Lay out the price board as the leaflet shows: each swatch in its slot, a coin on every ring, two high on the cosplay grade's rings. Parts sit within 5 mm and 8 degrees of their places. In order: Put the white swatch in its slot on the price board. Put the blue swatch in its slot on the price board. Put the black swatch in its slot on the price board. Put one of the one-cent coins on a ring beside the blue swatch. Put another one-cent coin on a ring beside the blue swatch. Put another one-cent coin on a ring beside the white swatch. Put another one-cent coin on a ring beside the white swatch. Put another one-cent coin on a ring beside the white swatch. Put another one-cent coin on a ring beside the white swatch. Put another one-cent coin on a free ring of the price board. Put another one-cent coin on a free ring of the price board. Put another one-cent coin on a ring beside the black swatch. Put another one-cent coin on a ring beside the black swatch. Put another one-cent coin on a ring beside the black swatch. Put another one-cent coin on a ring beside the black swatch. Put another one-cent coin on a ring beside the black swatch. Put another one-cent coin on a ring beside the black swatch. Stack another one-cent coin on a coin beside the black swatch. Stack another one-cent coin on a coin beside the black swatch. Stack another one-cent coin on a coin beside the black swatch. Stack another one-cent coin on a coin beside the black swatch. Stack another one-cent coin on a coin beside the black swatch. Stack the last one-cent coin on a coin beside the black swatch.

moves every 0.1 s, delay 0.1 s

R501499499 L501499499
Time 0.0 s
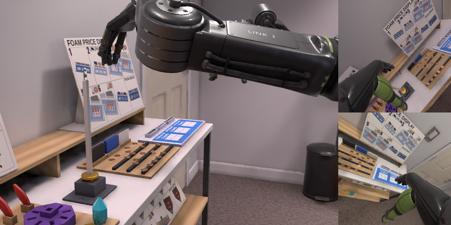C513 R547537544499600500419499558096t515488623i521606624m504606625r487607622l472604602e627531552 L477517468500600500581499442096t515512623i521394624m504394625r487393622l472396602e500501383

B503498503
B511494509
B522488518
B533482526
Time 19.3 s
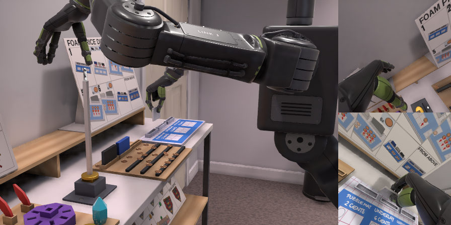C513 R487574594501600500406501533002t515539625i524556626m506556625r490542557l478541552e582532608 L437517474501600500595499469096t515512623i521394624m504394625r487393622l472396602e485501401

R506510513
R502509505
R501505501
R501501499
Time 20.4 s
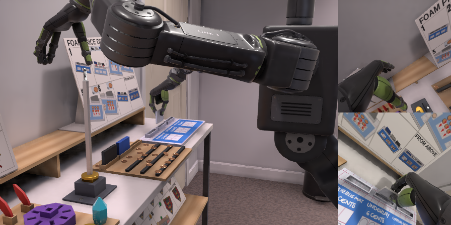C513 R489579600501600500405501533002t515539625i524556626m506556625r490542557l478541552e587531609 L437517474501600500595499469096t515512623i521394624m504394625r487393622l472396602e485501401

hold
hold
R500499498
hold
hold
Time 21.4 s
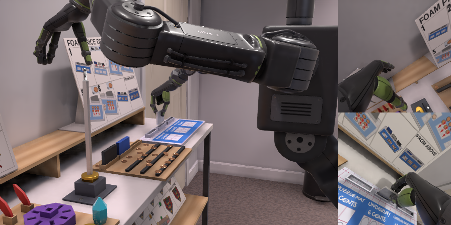C513 R491579599499600502406498534002t516539625i524556626m506556625r490542557l478541552e589531609 L437517474501600500595499469096t515512623i521394624m504394625r487393622l472396602e485501401

hold
hold
hold
hold
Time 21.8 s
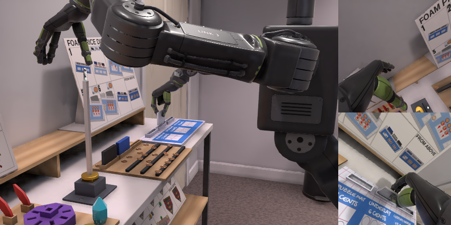C513 R491579599498600504406497534002t516539625i524556626m506556625r490542557l478541552e589531609 L437517474501600500595499469096t515512623i521394624m504394625r487393622l472396602e485501401

hold
R501498498504500499500
R500498498508500498500
R500500497506500498500
R501502498
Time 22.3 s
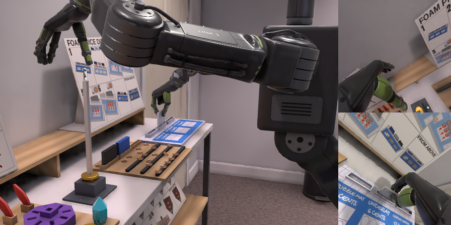C513 R491579599499600509406496534002t516539625i524556626m506556625r490542557l478541552e588531609 L437517474500600500595499469096t515512623i521394624m504394625r487393622l472396602e485501401

R501503499501500500500
R501504499
R500503498
R500502498499500500500
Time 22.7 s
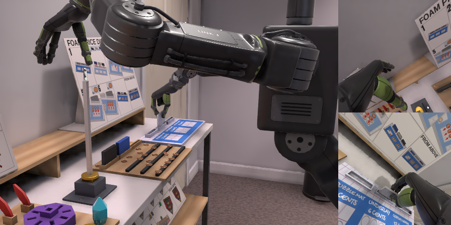C513 R491581598500599512406496534002t516539625i524556626m506556625r490542557l478541552e587532609 L437517474501600500595499469096t515512623i521394624m504394625r487393622l472396602e485501401

R501503500495500502500
R502504502492500503500
R502505502494500502500
R501506501
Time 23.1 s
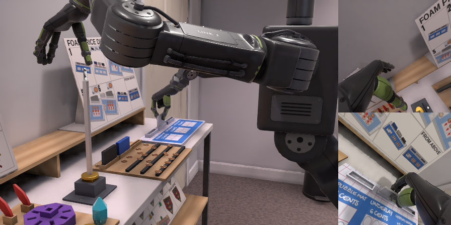C513 R491583598498600505406497534002t516539625i524556626m506556625r490542557l478541552e589532609 L437517474501600500595499469096t515512623i521394624m504394625r487393622l472396602e485501401

hold
R501500499
hold
hold
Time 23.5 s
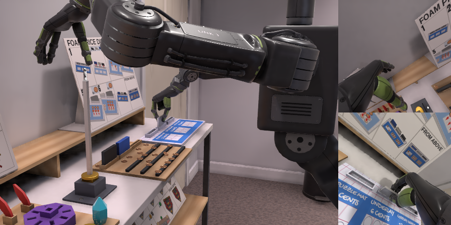C513 R491585599498600503406497534002t516539625i524556626m506556625r490542557l478541552e590532609 L437517474501600500595499469096t515512623i521394624m504394625r487393622l472396602e485501401

hold
Rt501504499i499497499m500498499
Rt500499500i500499500m500499500
Rt500498500i500502500m500502500
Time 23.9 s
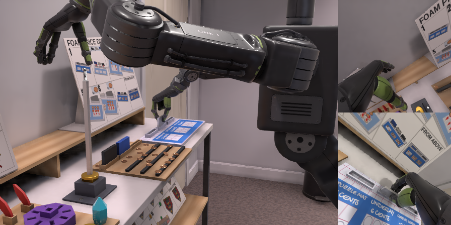C513 R491585599498600503406497534002t516539625i524556626m506557625r490542557l478541552e590532609 L437517474501600500595499469096t515512623i521394624m504394625r487393622l472396602e485501401

Rt500496500i500505500m500505500
R500500499t500489500i501511500m500511500r500500502l500500502
Rt500486500i500513500m500513500l501498503
Rt500489500i500509500m500508500r500499506l500499503
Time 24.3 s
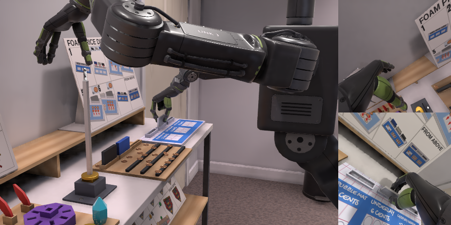C513 R491585599498600503406497534017t515531625i525564626m507564625r490542558l478541553e590532609 L437517474501600500595499469096t515512623i521394624m504394625r487393622l472396602e485501401

R501498499i499504500r500499504l501498503
Rr500500504l501498503
Rr500500502l501499503
Rr500500502
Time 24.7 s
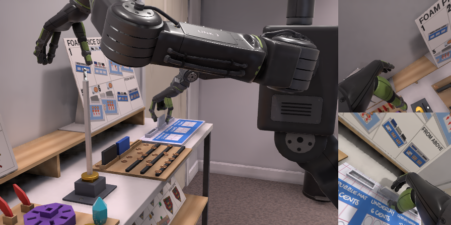C513 R491585599498600503406497534031t515523625i524570626m507570625r490541563l479538557e590532609 L437517474501600500595499469096t515512623i521394624m504394625r487393622l472396602e485501401

hold
Rr500499502l500500501
Rt500501500l500500501
R500496499
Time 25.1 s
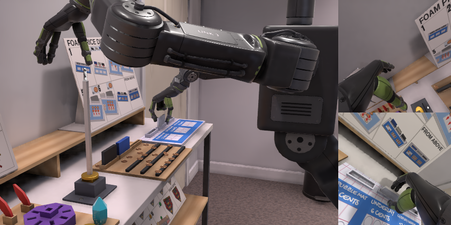C513 R491585599498600503406497534032t515523625i524570626m507570625r490540566l479539559e590532609 L437517474501600500595499469096t515512623i521394624m504394625r487393622l472396602e485501401

R501493499
R500488498
R500481497
R496478487
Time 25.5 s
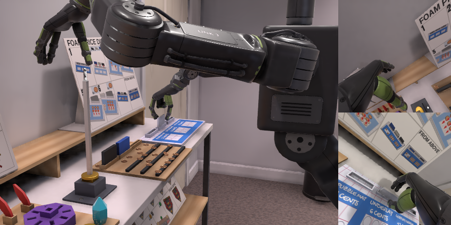C513 R491581598498600503406497534031t515524625i524570626m507570625r490540566l479539559e590532609 L437517474501600500595499469096t515512623i521394624m504394625r487393622l472396602e485501401

R489480471
R484486458
R482492453499500499500e463510493
R482497451e460510490
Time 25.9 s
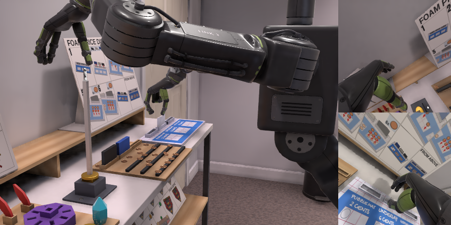C513 R486575585498600503406497534031t515524625i524570626m507570625r490540566l479539559e582534608 L437517474501600500595499469096t515512623i521394624m504394625r487393622l472396602e485501401

R482498451
R482498451
R482498452499500499500
R482498452
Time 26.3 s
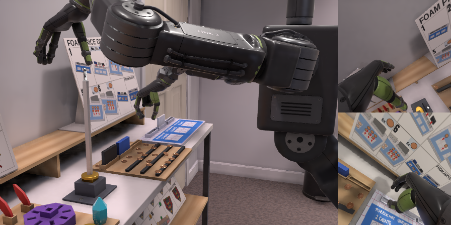C513 R478574564499600502406498534031t515524625i524570626m507570625r490540566l479539559e565539602 L437517474501600500595499469096t515512623i521394624m504394625r487393622l472396602e485501401

R482498452
R482498452e460505473
R482498452e461501471
R483498452499499499500
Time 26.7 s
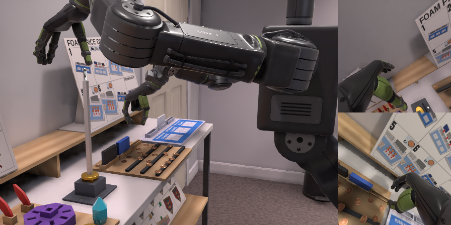C513 R470574543499600501406499534031t515524625i524570626m507570625r490540566l479539559e547542591 L437518474501600500595499469096t515512623i521394624m504394625r487393622l472396602e485501401

R483499453
R485502460
R490507472
R495510484
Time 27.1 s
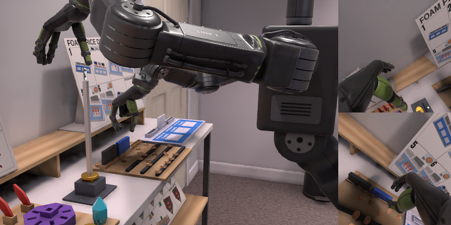C513 R463574524501600500406501533031t515524625i524570626m507570625r490540566l479539559e534543577 L437518474501600500595499469096t515512623i521394624m504394625r487393622l472396602e485501401

R499509494
R501506499
hold
hold
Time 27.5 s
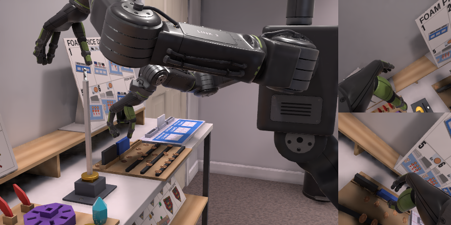C513 R463578521500600500406500533031t515524625i524570626m507570625r490540566l479539559e532545573 L437517474501600500595499469096t515512623i521394624m504394625r487393622l472396602e485501401

R501499500
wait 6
R502499502
hold
hold
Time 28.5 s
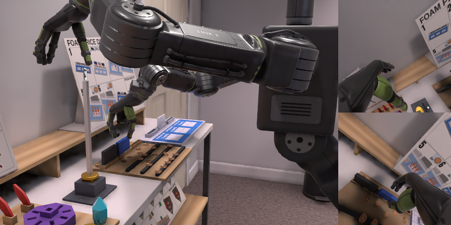C513 R463578521500600500406500533031t515524625i524570626m507570625r490540566l479539559e532546573 L437518474501600500595499469096t515512623i521394624m504394625r487393622l472396602e485501401

hold
R500509500
R500517501
R500516501
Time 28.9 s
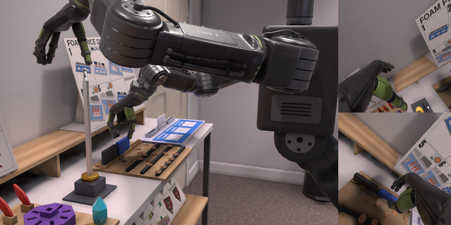C513 R462580522500600500406500533031t515524625i524570626m507570625r490540566l479539559e533546573 L437517474501600500595499469096t515512623i521394624m504394625r487393622l472396602e485501401

R500510501500501500500
hold
hold
hold
